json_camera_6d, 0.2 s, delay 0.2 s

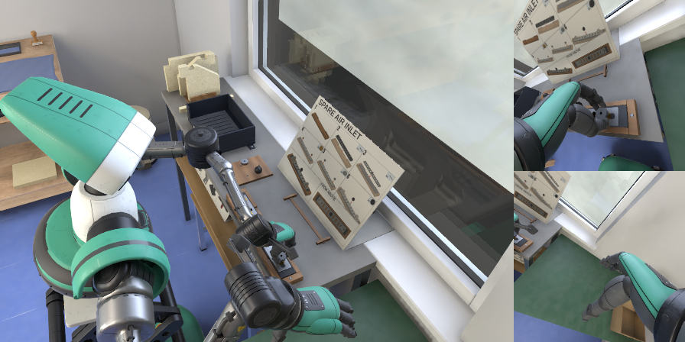R 84 263 679, 0 75 67, 92 -26 29, 96, tips 15 -12 123, 21 106 124, 4 106 125, -13 107 122, -28 104 102. L 69 233 1127, 1 75 67, -63 52 -58, 20, tips 15 -28 124, 24 -62 126, 7 -64 126, -10 -40 64, -21 -39 58. Base. Camera 981, 0 -75 -67
{"right": {"position": [0.084, 0.263, 0.679], "rotation": [-0.388, -0.614, 0.688, 0.922, -0.257, 0.291], "gripper": 0.096, "thumb": [0.015, -0.012, 0.123], "index": [0.021, 0.106, 0.124], "middle": [0.004, 0.106, 0.125], "ring": [-0.013, 0.107, 0.122], "little": [-0.028, 0.104, 0.102]}, "left": {"position": [0.069, 0.233, 1.127], "rotation": [0.780, 0.411, -0.471, -0.625, 0.523, -0.579], "gripper": 0.020, "thumb": [0.015, -0.028, 0.124], "index": [0.024, -0.062, 0.126], "middle": [0.007, -0.064, 0.126], "ring": [-0.010, -0.040, 0.064], "little": [-0.021, -0.039, 0.058]}, "base": [0.000, 0.000, 0.000]}

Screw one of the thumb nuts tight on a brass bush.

{"right": {"position": [0.084, 0.263, 0.679], "rotation": [-0.387, -0.613, 0.688, 0.922, -0.257, 0.290], "gripper": 0.096, "thumb": [0.015, -0.012, 0.123], "index": [0.021, 0.106, 0.124], "middle": [0.004, 0.106, 0.125], "ring": [-0.013, 0.107, 0.122], "little": [-0.028, 0.104, 0.102]}, "left": {"position": [0.069, 0.233, 1.127], "rotation": [0.064, 0.666, -0.743, -0.998, 0.049, -0.042], "gripper": 0.004, "thumb": [0.016, -0.036, 0.122], "index": [0.023, -0.056, 0.123], "middle": [0.006, -0.056, 0.123], "ring": [-0.010, -0.040, 0.060], "little": [-0.020, -0.039, 0.055]}, "base": [0.000, 0.000, 0.000]}
